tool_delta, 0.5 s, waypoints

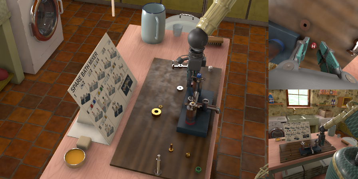R 269 1023 1245, 0 100 0, 11 0 99, 36. Base. Camera 1925, 0 65 76, 100 0 0

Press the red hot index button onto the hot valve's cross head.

R500501510500500500500 B500500500
